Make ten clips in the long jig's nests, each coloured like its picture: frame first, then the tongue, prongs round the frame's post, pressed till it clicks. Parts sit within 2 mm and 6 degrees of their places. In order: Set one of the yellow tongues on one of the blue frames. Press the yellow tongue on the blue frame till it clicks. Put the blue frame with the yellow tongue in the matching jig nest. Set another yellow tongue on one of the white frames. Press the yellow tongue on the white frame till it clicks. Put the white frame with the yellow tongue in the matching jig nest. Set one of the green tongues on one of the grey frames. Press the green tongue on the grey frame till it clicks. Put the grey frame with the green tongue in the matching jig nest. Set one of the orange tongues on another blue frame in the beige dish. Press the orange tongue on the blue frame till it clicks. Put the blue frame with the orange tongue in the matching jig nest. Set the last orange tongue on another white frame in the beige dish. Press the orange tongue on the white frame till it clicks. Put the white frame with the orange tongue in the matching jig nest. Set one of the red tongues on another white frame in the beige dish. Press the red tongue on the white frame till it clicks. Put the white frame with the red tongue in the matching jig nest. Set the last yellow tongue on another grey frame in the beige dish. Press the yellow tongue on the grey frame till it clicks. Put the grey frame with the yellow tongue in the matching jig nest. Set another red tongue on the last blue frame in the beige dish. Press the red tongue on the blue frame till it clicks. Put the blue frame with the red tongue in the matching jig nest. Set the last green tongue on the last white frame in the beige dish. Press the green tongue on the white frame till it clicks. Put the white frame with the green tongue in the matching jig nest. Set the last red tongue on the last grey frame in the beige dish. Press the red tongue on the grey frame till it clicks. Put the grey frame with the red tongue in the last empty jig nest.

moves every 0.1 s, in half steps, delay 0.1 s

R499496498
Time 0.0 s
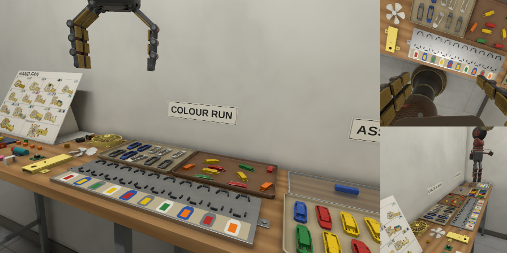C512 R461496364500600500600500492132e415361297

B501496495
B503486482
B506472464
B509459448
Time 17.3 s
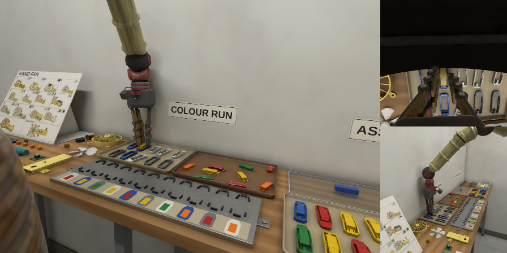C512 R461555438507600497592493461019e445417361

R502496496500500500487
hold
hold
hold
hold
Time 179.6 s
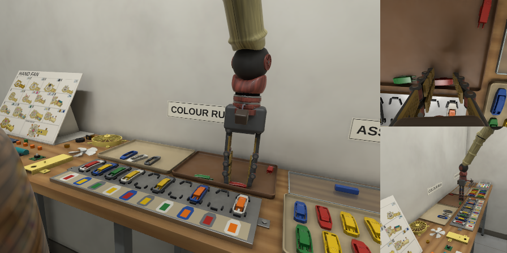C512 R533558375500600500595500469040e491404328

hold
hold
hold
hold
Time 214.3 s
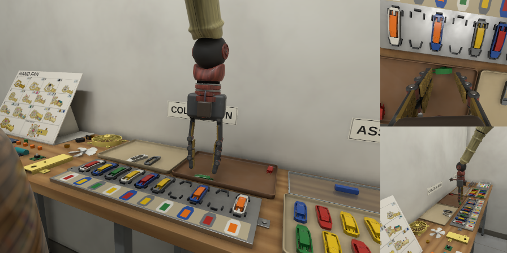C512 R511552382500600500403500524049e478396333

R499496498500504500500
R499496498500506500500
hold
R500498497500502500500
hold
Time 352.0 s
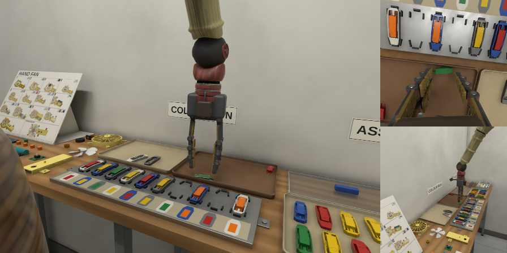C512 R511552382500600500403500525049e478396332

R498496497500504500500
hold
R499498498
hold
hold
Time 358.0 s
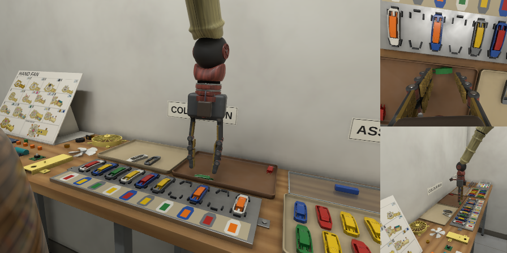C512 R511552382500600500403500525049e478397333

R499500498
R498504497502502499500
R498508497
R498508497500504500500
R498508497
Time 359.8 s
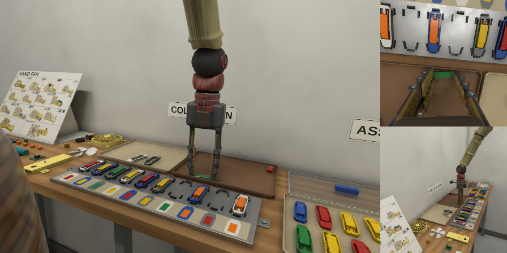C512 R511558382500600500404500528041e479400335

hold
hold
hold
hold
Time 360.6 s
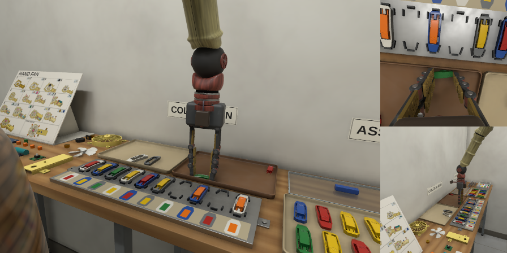C512 R511557382501600501404500528040e479400334

hold
hold
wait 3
R499484498
R498472501
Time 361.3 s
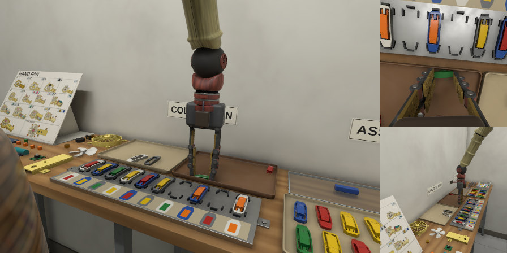C512 R511557382501600500404500528040e479400334

R497476520
R494490535
R496506531
R500514513
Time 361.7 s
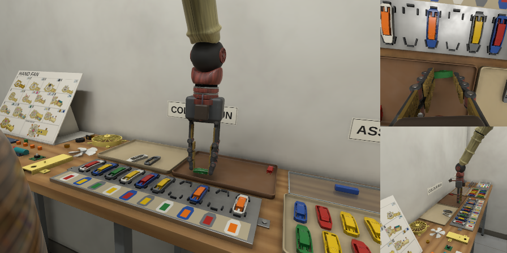C512 R510554387501600500404500528040e478400336

R499514498
R499508496501500502510
R499502496500500500508
hold
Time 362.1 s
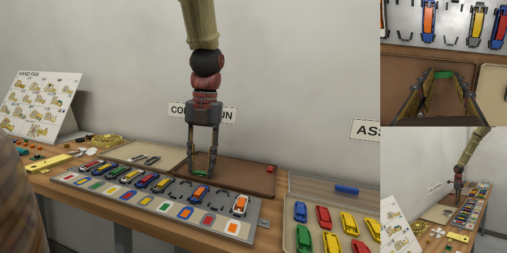C512 R510557387500600500404500528040e478402337

hold
hold
hold
hold
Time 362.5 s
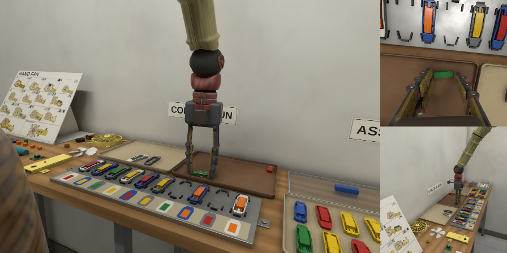C512 R510557387500600500404500528048e478402337

hold
R499476498
R499460498501498502476
R502464499501486502500
R499486496500470500500
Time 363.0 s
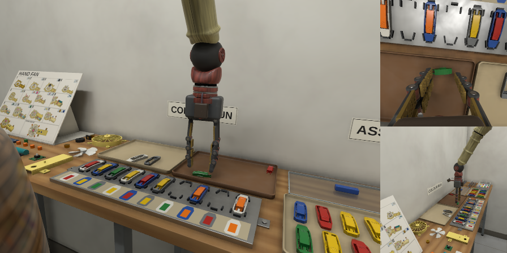C512 R510553388500600501404500526048e477399335

R500498497500448500500
R499498498500430500500
R499496498500414500500
R498496497500406500500
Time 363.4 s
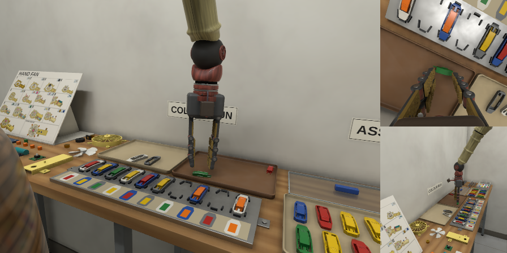C512 R510552387500600500403500477029e477398335

R499496496500402500500
R499496496500402500500
R500496497500402500500
R500498497501400502500
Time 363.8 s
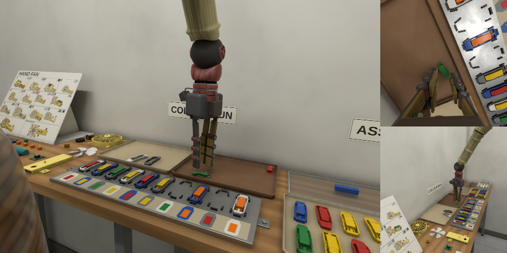C512 R510552387500600500440500420024e477398335

R500498497501400502500
R499496496500402500500
R500496497500402500500
R499496498500402500500
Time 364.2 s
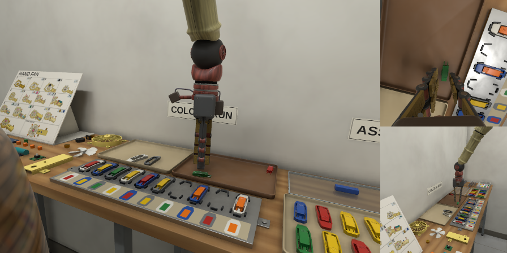C512 R510552387500600500499500400024e477398334

R500496497500400500500
R499496496500400500500
R499496496500402500500
R498496497500402500500
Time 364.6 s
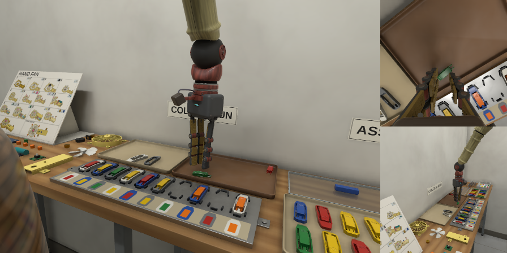C512 R510552386500600500564500423024e477398334

R499496498500402500500
R500498497500402500500
R500498497500400500500
R500498497500400500500
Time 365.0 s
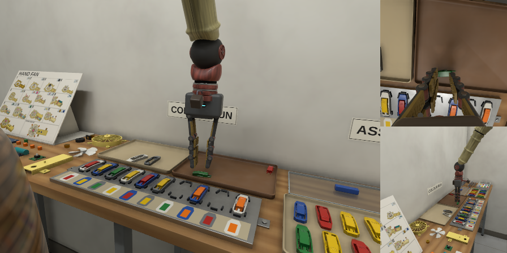C512 R510552386500600500599500483024e477398334

R499496498500402500500
R499496496500402500500
R499496496500400500500
R500498497500402500500
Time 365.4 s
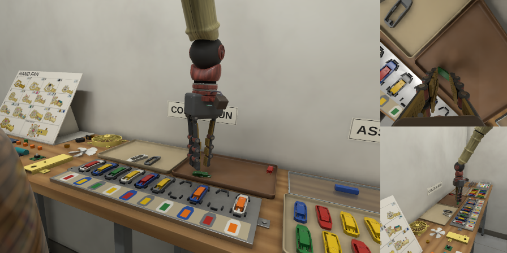C512 R509552386500600500585500552024e477398334

R499498498500410500500
R499498498500422500500
R500496497501442502500
R500496497501460502500
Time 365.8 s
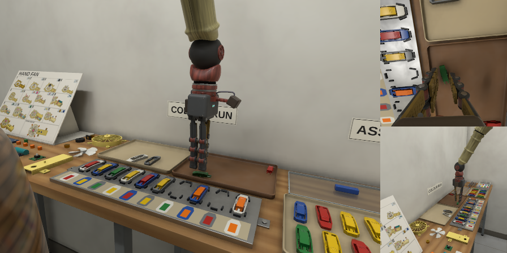C512 R509552386500600500537500593024e477398334

R500496497500480500500
hold
R499498498500500500500
hold
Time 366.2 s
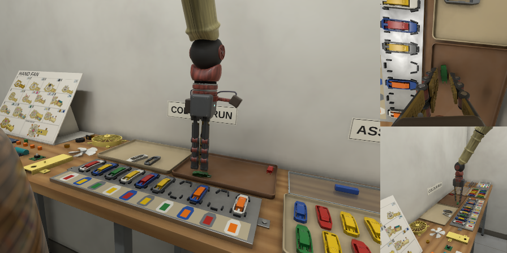C512 R509552386500600500528500596024e477398334

hold
R499506498500498500500
R497516500500494500500
R497520500
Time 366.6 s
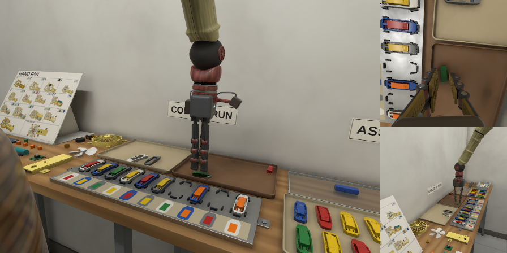C512 R509553386500600500527500596024e477398334

R499516498
R500512497
R500508497
hold
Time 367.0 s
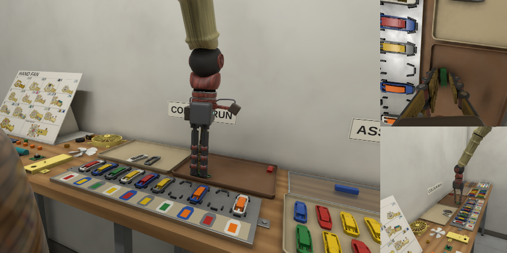C512 R509558386500600500525500597024e478402336

hold
R499496498500500500484
hold
hold
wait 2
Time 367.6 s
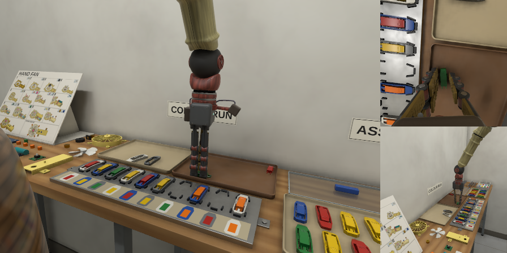C512 R509558386500600500525500597021e478402336

hold
hold
hold
hold
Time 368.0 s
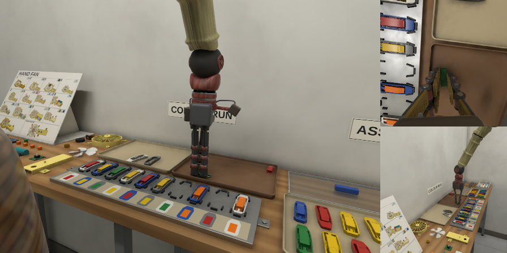C512 R509558386500600500525500597014e478402336

hold
hold
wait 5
R500478497
R497460500502498499500
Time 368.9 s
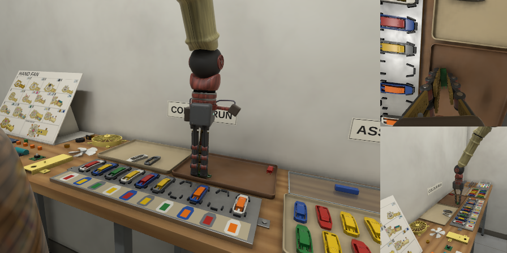C512 R509558386500600499525500597013e478402336

R485458506502490499500
R464472512497478500500
R440482527496462498500
R420484540496446498500
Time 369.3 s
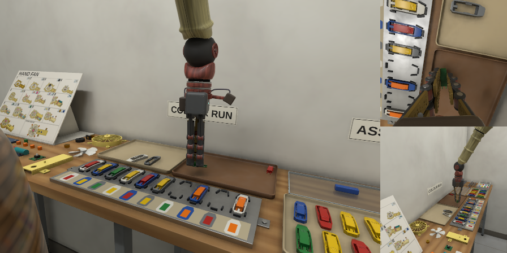C512 R503550389501600499510501599013e472397336

R403486548496436498500
R396488551496432498500
R391496552494430499500
R393502550496428501500
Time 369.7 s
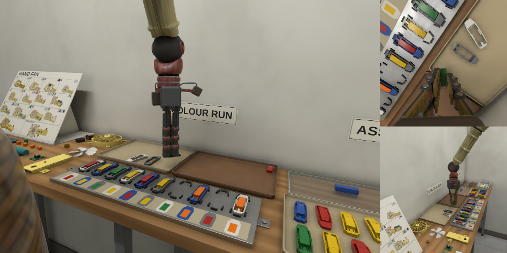C512 R484549399505600497469504595013e462396340

R402508546494434502500
R414512539496444501500
R437512530497458502500
R459512518498472501500
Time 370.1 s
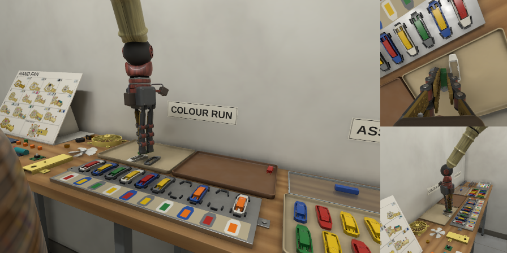C512 R463552409507600494429509570013e447401348

R482506506500486503500
R496500498
Re502504516
R500496497502500499500
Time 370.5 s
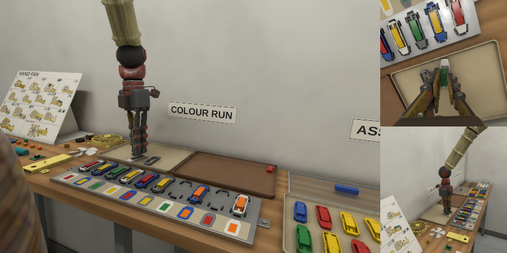C512 R461553411506600494425508565013e446402350

hold
hold
R499504498500500500500
R498510497
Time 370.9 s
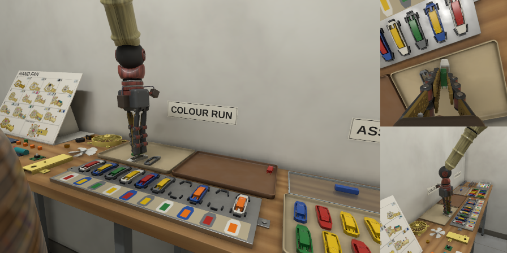C512 R461553411507600495425509565013e446402350

R496512495
R498508497
R500504497
R500500497
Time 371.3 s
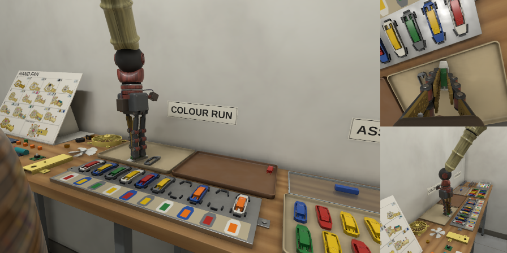C512 R460556410507600495425509565013e446403351

R499500498
R497498500
R497498502
hold
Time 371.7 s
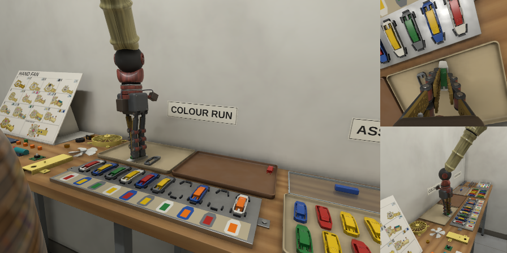C512 R460556411507600495425509565013e445403351

hold
R499498498
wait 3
R502498496
R502498496500500500510
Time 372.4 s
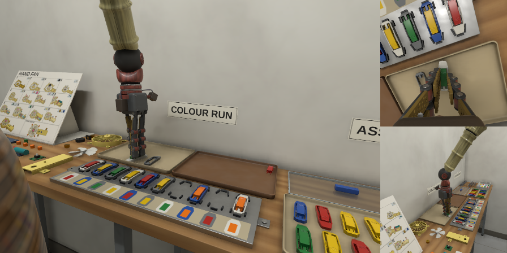C512 R459556411507600495425509565013e445404351

R503498498500500500506
hold
hold
R500494497
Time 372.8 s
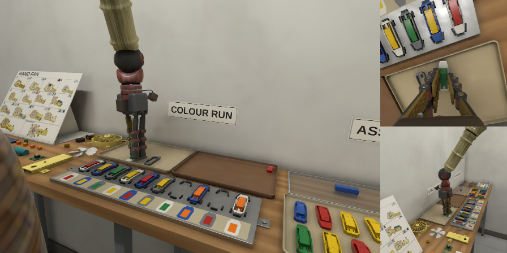C512 R460556411507600494425509565019e445404351

R500490497
R500486497
R500488497501502502500
R502494499502502503500
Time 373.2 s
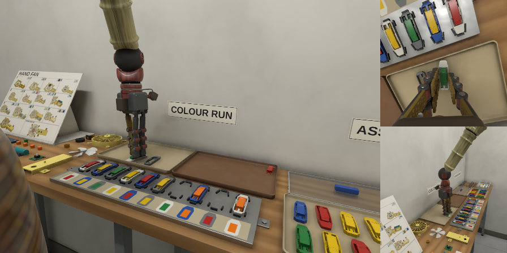C512 R459555411507600495425509565019e445403351

hold
hold
R500496497
R500496497500500500487
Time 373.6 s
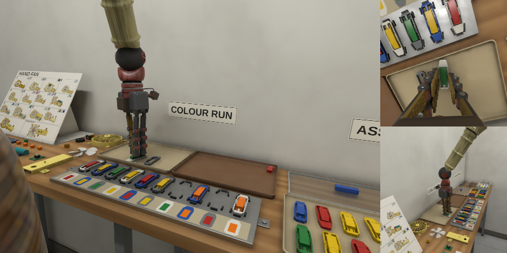C512 R460555411506600495425507566019e446403351

hold
hold
hold
hold
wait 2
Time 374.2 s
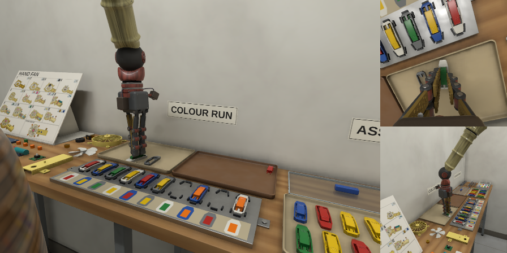C512 R460555411506600495425507566010e446403351

hold
R500498497
R501504494
R502508493
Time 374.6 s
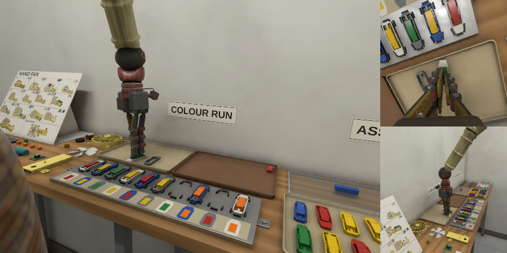C512 R460555411506600495425507566003e446403351

R501512492
R502516489
R502522486
R502528486
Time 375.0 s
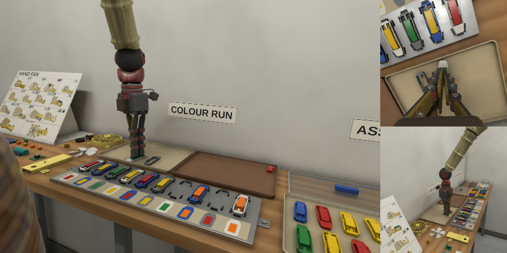C512 R460556411506600497425506566001e446403351

R501534484
R500536483
R498540481
R497542482
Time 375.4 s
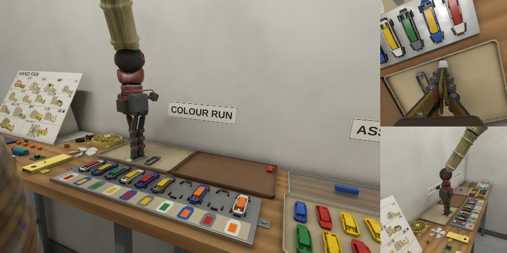C512 R460557411506600497425506566000e446404352

R496538481
R496540481
hold
hold
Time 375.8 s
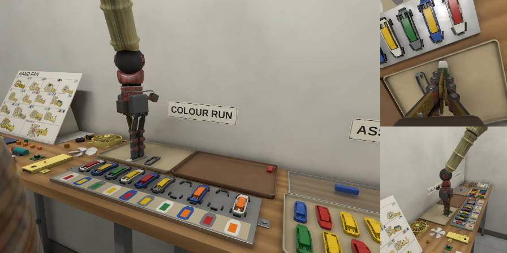C512 R460557411506600497425507566000e446405352

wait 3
R498530484
R498520487
R497510490
R500502493500502503528
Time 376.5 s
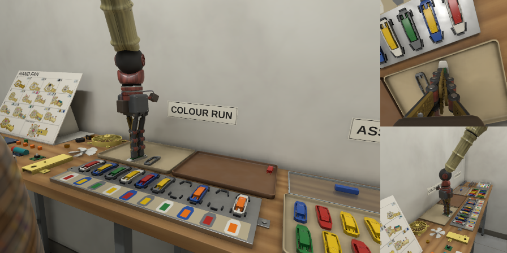C512 R460557411506600496425507566000e446405352

R502494496505502506500
R503488498508504511500
R504488499
R503492498505502504500
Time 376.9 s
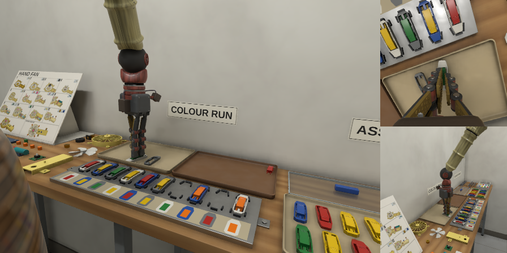C512 R460556411501600499426501568012e448402350

R499500498
R498504497
R500508497
R502506499
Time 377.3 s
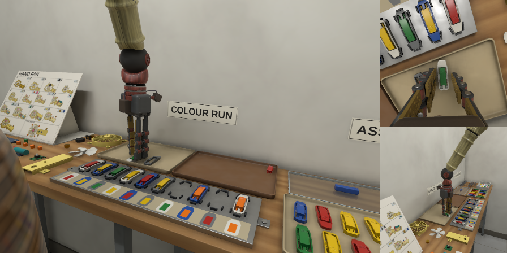C512 R460556411500600500426500568034e448402350

hold
R500498497
R499498496500500500483
hold
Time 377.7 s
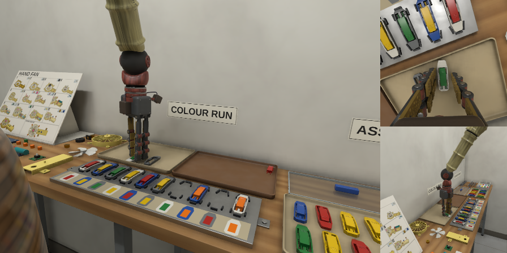C512 R460557411500600500426500568034e448403350

hold
hold
hold
hold
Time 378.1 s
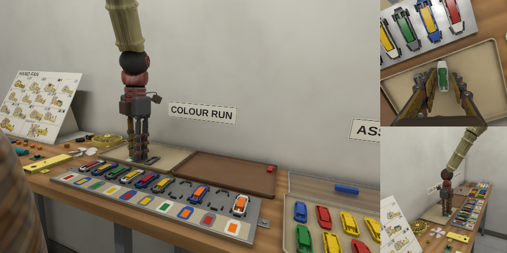C512 R460558411500600500426500568027e448403350

hold
hold
hold
hold
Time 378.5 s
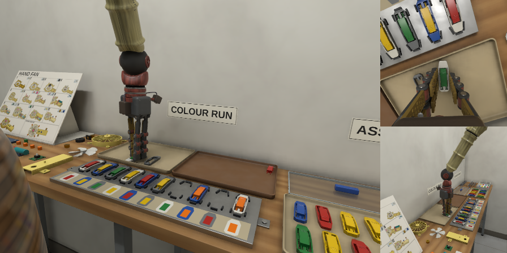C512 R460558411500600500426500568023e448403350

R502496499500500500490
hold
hold
hold
hold
